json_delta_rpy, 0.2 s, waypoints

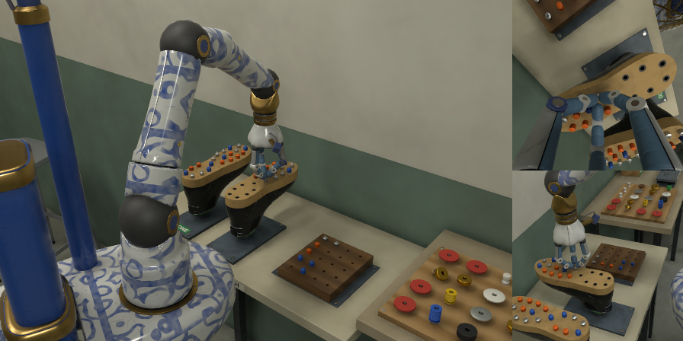R 442 275 184, 0 0 -100, -79 61 0, 5, tips 0 -9 143, 10 5 145, -11 6 145. Base. Camera -112 -859 862, 37 80 -47, 90 -43 -2

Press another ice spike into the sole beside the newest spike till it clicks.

{"arm": {"position": {"x": 0.3, "y": -15.9, "z": 18.5}, "grip": 0.09, "thumb": {"thumb_x": 0.0, "thumb_y": -5.5, "thumb_z": 2.0}, "index": {"index_x": 4.1, "index_y": 3.0, "index_z": 1.0}, "middle": {"middle_x": -3.0, "middle_y": 2.0, "middle_z": 1.0}}, "base": {"forward": -0.1, "left": -0.1, "turn_left": 0.0}}
